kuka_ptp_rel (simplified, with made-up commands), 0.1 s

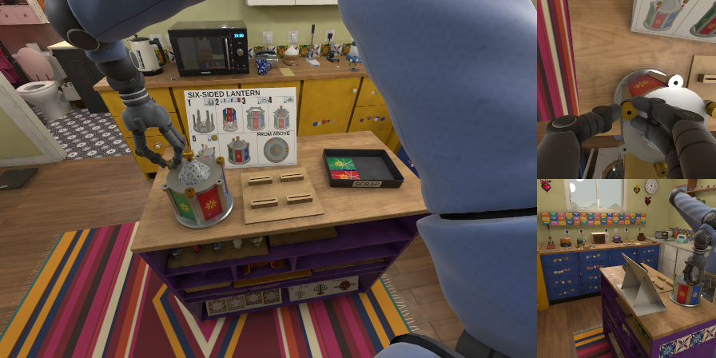R joints 125 -3 -114 93 -69 37 -84, 677 188 168, -5 -9 -99, -6 -99 10, 11, tips 0 -17 175, 15 16 177, -15 16 177. Torso joints 573. Camera 137 -16 554, 72 -13 -68, -18 -98 0

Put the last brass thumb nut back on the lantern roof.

PTP_REL {A1 -0.96, A2 0.28, A3 1.35, A4 -0.14, A5 -1.93, A6 -1.25, A7 10.77}
GRIP(0.0)
